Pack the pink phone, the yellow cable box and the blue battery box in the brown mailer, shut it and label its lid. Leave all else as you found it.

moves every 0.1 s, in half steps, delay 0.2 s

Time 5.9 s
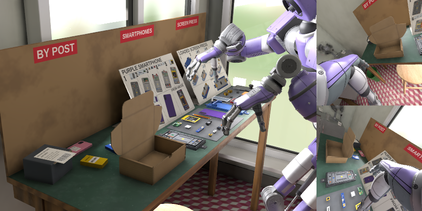C520 R551609634493600497402492484096t515488623i521606624m504606625r487607622e598594706 L567612513500600500600500509096t515512623i521394624m504394625r487393622e642611488

R510502503502506493500e493496498
Re496498498
hold
R500500500
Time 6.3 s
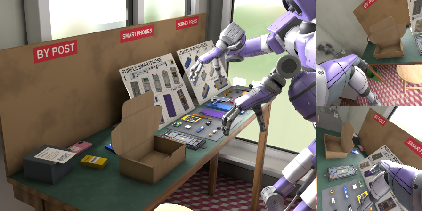C520 R555609636500600500400500491096t515488623i521606624m504606625r487607622e596593705 L567612513500600500600500509096t515512623i521394624m504394625r487393622e642611488

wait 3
B500502498
B500504496
B500506494
B499508492
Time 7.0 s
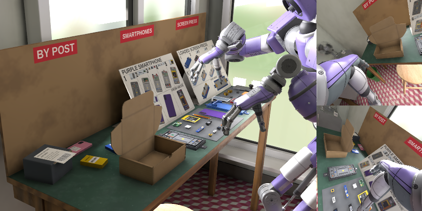C520 R555609636500600500400500491096t515488623i521606624m504606625r487607622e597593705 L566612513500600500600500509096t515512623i521394624m504394625r487393622e642612488

B499510490
B499512487
B499514485
B499517483
